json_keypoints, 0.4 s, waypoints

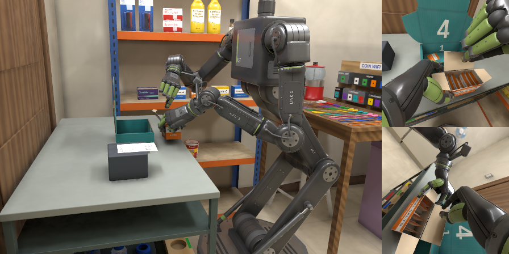R 392 -51 144, 38 20 -90, 0 98 22, 0, tips 15 37 125, 16 57 126, 6 43 74, -10 40 66, -21 39 60. L 380 0 64, -2 -67 -75, -100 -1 3, 54, tips 15 -12 124, 24 -81 126, 6 -81 126, -10 -43 56, -22 -42 51. Base. Camera 593 1127 372, -24 -94 -26, -97 24 2
{"right": {"points": [345.8, -75.7, 252.3, 392.0, -61.0, 142.1, 392.1, -41.5, 146.5], "thumb": [15.0, 36.6, 124.7], "index": [16.3, 56.9, 125.6], "middle": [6.4, 43.3, 74.3], "ring": [-9.8, 40.3, 65.8], "little": [-21.5, 39.2, 59.7]}, "left": {"points": [382.8, 80.0, 154.0, 343.4, -0.1, 65.6, 417.2, 0.3, 63.3], "thumb": [14.9, -11.8, 124.3], "index": [23.5, -80.6, 125.6], "middle": [6.1, -80.7, 125.6], "ring": [-9.8, -42.5, 56.0], "little": [-22.1, -42.2, 50.6]}, "base": [0.0, 0.0, 0.000]}

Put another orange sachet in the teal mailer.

{"right": {"points": [322.4, -57.9, 204.8, 371.0, -49.0, 94.9, 371.3, -28.8, 98.6], "thumb": [15.1, 36.4, 124.9], "index": [16.2, 57.4, 125.8], "ring": [-9.7, 40.3, 66.6], "little": [-21.1, 39.3, 59.6]}, "left": {"points": [382.5, 80.7, 153.6, 350.5, 0.0, 65.5, 409.7, 0.3, 63.7], "thumb": [15.8, -30.7, 121.6], "index": [23.7, -73.0, 124.7], "middle": [6.3, -71.9, 123.6], "ring": [-9.9, -42.3, 56.3], "little": [-21.4, -41.4, 51.3]}, "base": [0.1, -0.1, 0.000]}
